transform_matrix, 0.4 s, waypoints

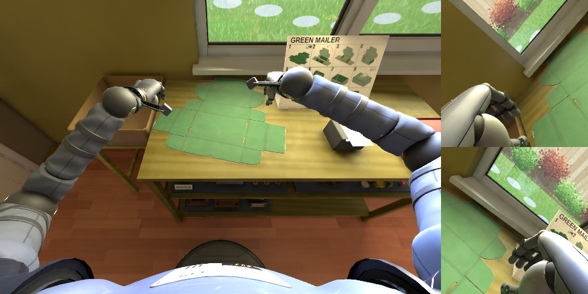R 645 -172 171, 26 -1 -97, 97 -3 26, 31, tips 15 23 124, 21 69 125, 4 70 125, -12 70 122, -27 72 109. L 623 221 164, 39 8 -92, -90 21 -37, 31, tips 15 -23 124, 21 -69 125, 4 -70 125, -12 -70 122, -27 -72 109. Base. Head 0 54. Camera 123 0 586, 58 0 -81, 0 -100 0
right matrix: 0.036 0.965 0.259 0.645 0.999 -0.035 -0.010 -0.172 0.000 0.259 -0.966 0.171; gripper: 0.031; thumb: 0.015 0.023 0.124; index: 0.021 0.069 0.125; middle: 0.004 0.070 0.125; ring: -0.012 0.070 0.122; little: -0.027 0.072 0.109
left matrix: -0.158 -0.905 0.395 0.623 -0.975 0.205 0.079 0.221 -0.153 -0.373 -0.915 0.164; gripper: 0.031; thumb: 0.015 -0.023 0.124; index: 0.021 -0.069 0.125; middle: 0.004 -0.070 0.125; ring: -0.012 -0.070 0.122; little: -0.027 -0.072 0.109
base: 0.000 0.000 0.000
head: 0.001 0.950

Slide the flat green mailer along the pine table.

right matrix: 0.037 0.963 0.269 0.664 0.999 -0.035 -0.010 -0.194 0.000 0.269 -0.963 0.112; gripper: 0.029; thumb: 0.015 0.025 0.124; index: 0.021 0.070 0.125; middle: 0.004 0.069 0.125
left matrix: -0.202 -0.817 0.540 0.702 -0.955 0.286 0.075 0.193 -0.216 -0.500 -0.839 0.126; gripper: 0.030; thumb: 0.015 -0.024 0.124; index: 0.021 -0.070 0.125; middle: 0.004 -0.069 0.125; little: -0.028 -0.072 0.109
